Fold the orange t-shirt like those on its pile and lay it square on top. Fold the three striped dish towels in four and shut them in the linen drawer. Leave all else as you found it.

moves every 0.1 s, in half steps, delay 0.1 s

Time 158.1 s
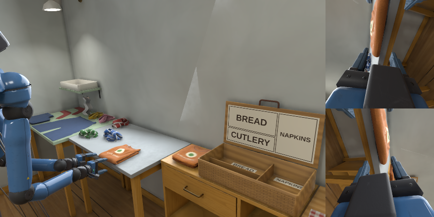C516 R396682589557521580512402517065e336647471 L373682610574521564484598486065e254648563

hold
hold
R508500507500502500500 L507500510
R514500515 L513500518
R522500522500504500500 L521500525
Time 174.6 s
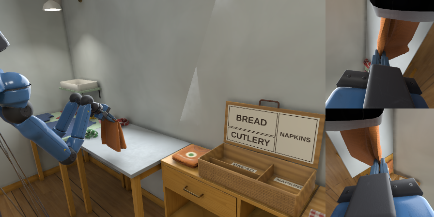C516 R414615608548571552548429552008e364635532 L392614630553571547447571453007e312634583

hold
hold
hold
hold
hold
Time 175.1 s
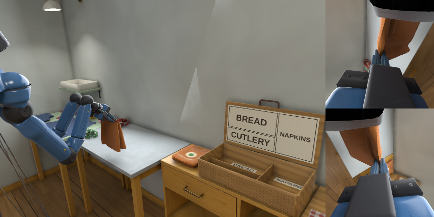C516 R414615608548571552548429552008e364635532 L392614630553571547447571453007e313634583

B500499500
B503494500
B507487500
L505500497501500502500 B511480500
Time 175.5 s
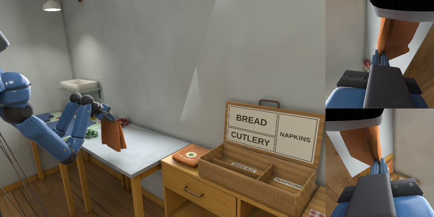C516 R415614607548571552548429552008e365635531 L393614629553571547448571453007e314634583

B514472499
B518465499
L504500498 B521460499
B523455499
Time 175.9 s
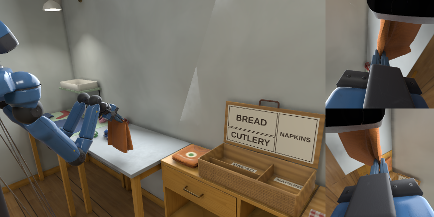C516 R430614602548571552548429552008e378635527 L408614625553571547447571453007e327634579

R500500500 B525450499
B528446499
B530443499
B531441499
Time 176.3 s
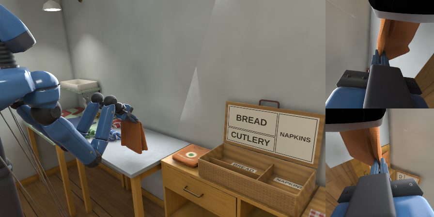C516 R459614593548571552548429552008e408635517 L437614615553571547447571453007e358634569

B531440499
B531439499
B531440499
B530442499
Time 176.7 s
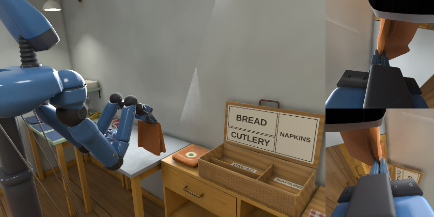C516 R485615584548571552548429552008e430635510 L463614607553571546447571454007e380634562

B528445499
B526448499
B525453499
B522458499
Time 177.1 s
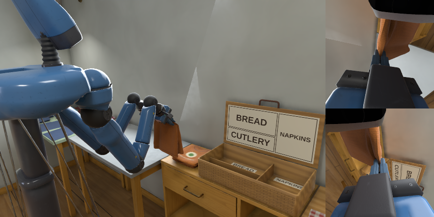C516 R514615574548571551549429552008e462635499 L492614597553571546446571454007e412634551

B519464499
B515470499
B512477499
B508484500
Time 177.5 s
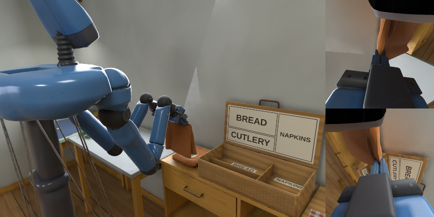C516 R528615570548571551549430552008e475635495 L506615592553571546446571454007e424634547

B504492500
hold
hold
hold
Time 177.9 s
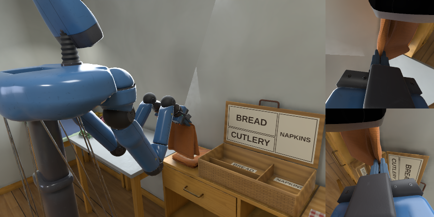C516 R531615568548571551549429552008e480635493 L509614591553571546446571454007e429634545

hold
hold
hold
hold
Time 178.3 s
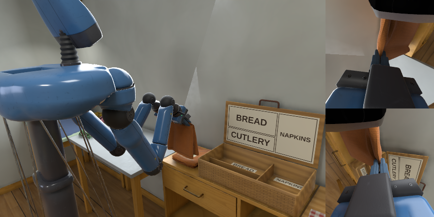C516 R531615568548571551549429552008e479635493 L509614591554571546446571454007e429634545

hold
hold
hold
hold
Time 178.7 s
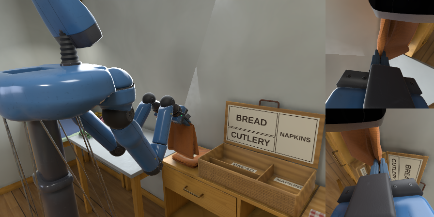C516 R531615569549571551549429552008e479635493 L509614591554571546446571454007e429634545

hold
hold
hold
hold
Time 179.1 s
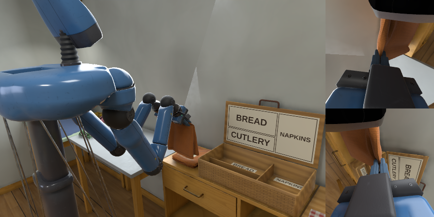C516 R531615568548571551549429552008e479635493 L509614591554571546446571454007e429634545

hold
hold
hold
hold
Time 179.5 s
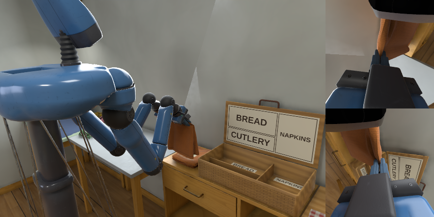C516 R531615569548571551549429552008e479635493 L509614591554571546446571454007e429634545

hold
hold
R508498512 L508500512
R519498524502500499500 L519498524502500499500
R529498537503500496500 L529498537501500497500
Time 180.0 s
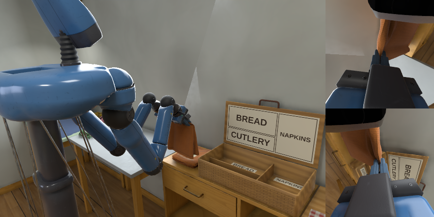C516 R531614569548571551549429552008e480634494 L510614592554571546446571454007e429633546

R537500544503498496500 L536500545503498496500
R540498549504498498500 L537500548503498496500
R539498547504500498500 L539498547503500496500
R538498546504500496500 L541498547503500496500
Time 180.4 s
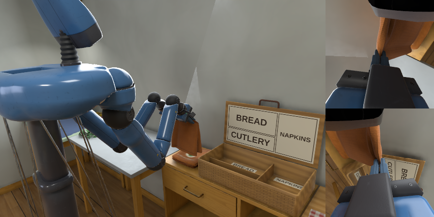C516 R540614581549569553547427550008e485629500 L518614603555568548448573455007e434629551

R540498545504498496500 L540498545503498496500
R541498547504498496500 L540498545503498496500
R543498546 L540498545504498496500
R542498544503498496500 L542500544
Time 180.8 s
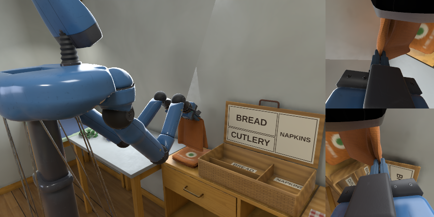C516 R550614591551566555544425549008e489624504 L527614613556566550451575456007e438624556

R542500544504498496500 L544502543503500496500
R543506541 L544506543
R543512541504500498500 L541510542503500496500
R540516540 L540516540
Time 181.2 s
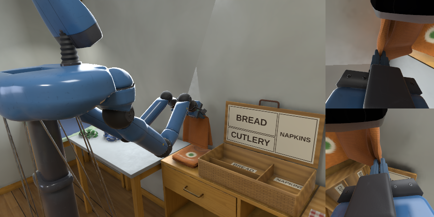C516 R559615601552564557543423547008e493618509 L537616623557564551452577457007e443617561

R537522538 L537524535501500497500
R523532524502500499500 L524532522
R505542506 L505540506
R485540483500500500500 L484540486500500500500
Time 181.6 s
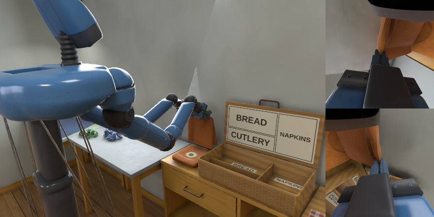C516 R566621607552563558542422547008e496614511 L544621630558563552454578458007e445614563

R468534467498500501500 L469536469499500503500
R461532461 L463532461
R462534463 L462532463498500501500
R463536467 L464536464
